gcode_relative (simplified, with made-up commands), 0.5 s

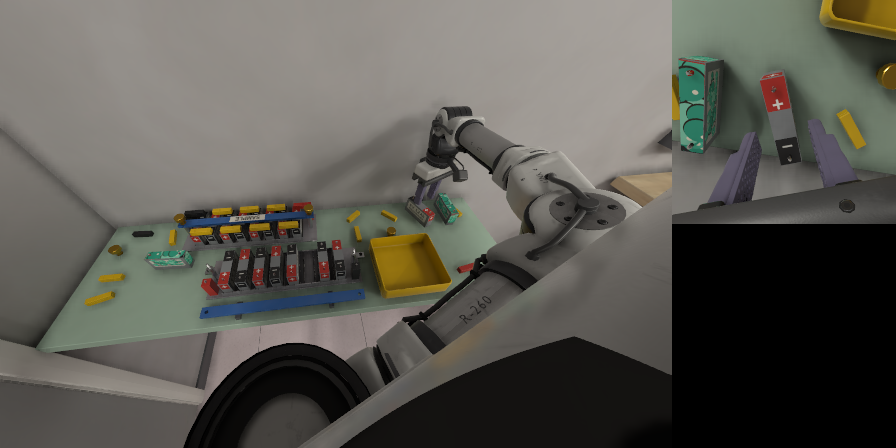R 566 -513 90, -2 1 -100, -5 100 1, 44. Base. Head -28 48. Camera 240 -37 543, 59 -31 -75, -47 -88 0

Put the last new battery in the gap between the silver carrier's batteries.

G91 G1 X1.1 Y-2.3 Z-3.6 A0.2 B-0.3 C-1.0 S43.5
